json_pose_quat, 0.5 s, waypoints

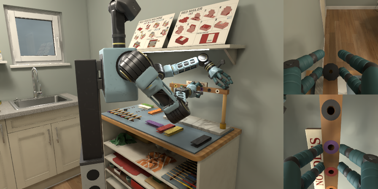R 601 184 1147, 86 50 1, 1 0 -100, 21, tips 19 -18 130, 19 19 131, -19 19 131, -19 -18 131. L 695 26 1192, 34 -68 -65, -90 -44 -1, 22, tips 19 20 131, 19 -18 131, -19 -21 132, -19 22 132. Base. Camera -85 -911 1368, 25 95 -20, 96 -26 -2
{"right": {"position": [0.601, 0.184, 1.147], "rotation": [0.616, -0.610, 0.349, -0.356], "gripper": 0.021, "thumb": [0.019, -0.018, 0.130], "index": [0.019, 0.019, 0.131], "middle": [-0.019, 0.019, 0.131], "ring": [-0.019, -0.018, 0.131]}, "left": {"position": [0.695, 0.026, 1.192], "rotation": [0.218, 0.769, -0.484, 0.356], "gripper": 0.022, "thumb": [0.019, 0.020, 0.131], "index": [0.019, -0.018, 0.131], "middle": [-0.019, -0.021, 0.132], "ring": [-0.019, 0.022, 0.132]}, "base": [0.000, 0.000, 0.000]}

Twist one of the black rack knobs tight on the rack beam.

{"right": {"position": [0.600, 0.185, 1.142], "rotation": [0.614, -0.612, 0.350, -0.355], "gripper": 0.006, "thumb": [0.019, 0.014, 0.113], "index": [0.019, -0.026, 0.099], "middle": [-0.019, -0.026, 0.097], "ring": [-0.019, 0.027, 0.095]}, "left": {"position": [0.698, 0.032, 1.191], "rotation": [0.055, 0.900, -0.134, 0.411], "gripper": 0.043, "thumb": [0.019, 0.030, 0.131], "index": [0.019, -0.030, 0.131], "middle": [-0.019, -0.029, 0.131], "ring": [-0.019, 0.030, 0.131]}}
